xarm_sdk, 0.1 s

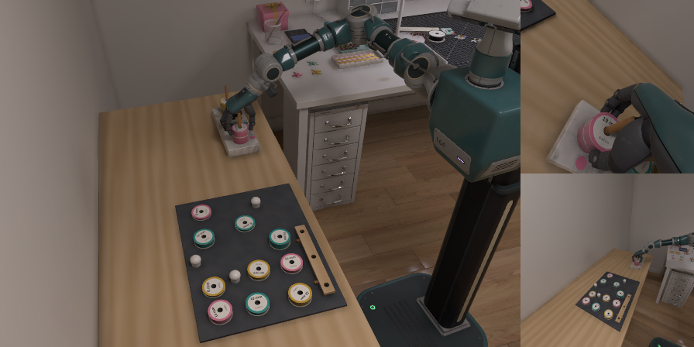R 477 -517 79, 0 0 -100, 100 -8 0, 51, tips 15 12 124, 24 78 125, 6 79 125, -10 43 56, -22 41 51. Base. Camera 825 700 948, -25 -72 -64, -94 34 -3
arm.set_servo_cartesian([477.5, -517.4, 78.8, 179.7, -0.3, 85.7])
arm.set_gripper_position(456)
arm.move_thumb(15.2, 11.5, 124.3)
arm.move_index(24.0, 77.5, 125.4)
arm.move_middle(6.4, 78.5, 125.2)
arm.move_ring(-9.8, 42.6, 56.0)
arm.move_little(-21.9, 41.5, 51.3)
base.move(0.0, 0.0, 0.0)

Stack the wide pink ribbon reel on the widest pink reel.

arm.set_servo_cartesian([477.0, -517.2, 87.7, 179.7, -0.3, 85.9])
arm.set_gripper_position(482)
arm.move_thumb(15.2, 10.5, 124.3)
arm.move_index(24.0, 80.5, 125.4)
arm.move_middle(6.4, 81.5, 125.2)
arm.move_ring(-9.9, 42.7, 55.7)
arm.move_little(-21.3, 40.6, 52.1)
base.move(0.0, -0.2, 0.0)
